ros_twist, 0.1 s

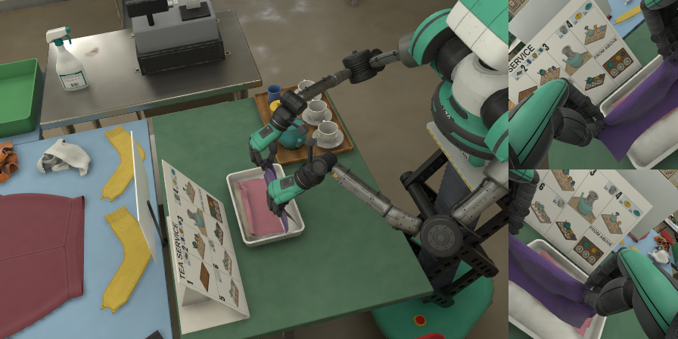R 577 -172 168, 7 9 -99, 98 18 8, 0, tips 16 36 124, 21 50 125, 3 47 125, -13 47 122, -28 49 109. L 572 -10 168, 8 -7 -99, -98 17 -9, 0, tips 17 -36 124, 22 -50 125, 4 -45 125, -12 -47 121, -28 -49 109. Base. Camera 759 861 1282, -10 -67 -73, -97 22 -7

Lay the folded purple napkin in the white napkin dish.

right_twist: {linear: {x: 0.011, y: -0.071, z: -0.014}, angular: {x: 0.00, y: 0.00, z: 0.00}}
right_gripper: {position: 0.000}
right_thumb: {thumb_x: 0.000, thumb_y: 0.000, thumb_z: 0.000}
right_index: {index_x: 0.000, index_y: 0.000, index_z: 0.000}
right_middle: {middle_x: 0.000, middle_y: 0.000, middle_z: 0.000}
right_ring: {ring_x: 0.000, ring_y: 0.000, ring_z: 0.000}
right_little: {little_x: 0.000, little_y: 0.000, little_z: 0.000}
left_twist: {linear: {x: 0.004, y: -0.065, z: -0.015}, angular: {x: 0.00, y: 0.00, z: 0.00}}
left_gripper: {position: 0.000}
left_thumb: {thumb_x: 0.000, thumb_y: 0.000, thumb_z: 0.000}
left_index: {index_x: 0.000, index_y: 0.000, index_z: 0.000}
left_middle: {middle_x: 0.000, middle_y: 0.000, middle_z: 0.000}
left_ring: {ring_x: 0.000, ring_y: 0.000, ring_z: 0.000}
left_little: {little_x: 0.000, little_y: 0.000, little_z: 0.000}
cmd_vel: {linear: {x: 0.000, y: 0.000}, angular: {z: 0.00}}
